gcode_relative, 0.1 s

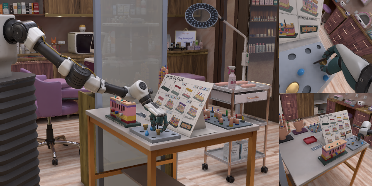R 280 -767 49, 0 1 -100, -4 -100 -1, 27, tips 15 26 124, 24 67 126, 6 68 125, -10 40 66, -21 39 59. Base. Camera -1438 -1453 588, 89 41 -19, 42 -91 0

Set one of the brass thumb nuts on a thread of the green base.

G91 G1 X-0.4 Y-0.4 Z-0.7 A-0.4 B0.2 C0.5 S18.1
M100 (thumb) 0.0 1.2 0.0
M100 (index) 0.0 -1.4 0.0
M100 (middle) 0.0 -1.2 0.0
